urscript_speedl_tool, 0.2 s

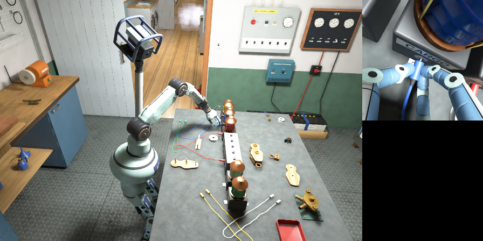R 317 1149 1615, 59 80 -12, -13 -5 -99, 6, tips 0 -22 145, 6 1 147, -4 3 146. Base. Camera 1196, 1 57 82, 100 -1 0

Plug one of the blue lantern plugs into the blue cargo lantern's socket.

speedl(in_tool([-0.004, 0.000, -0.004, 0.00, 0.00, 0.00]), a=5)
rq_move(220)
set_thumb([0.000, 0.000, 0.000])
set_index([0.000, 0.000, 0.000])
set_middle([0.000, 0.000, 0.000])
set_base([0.002, 0.000, 0.00])
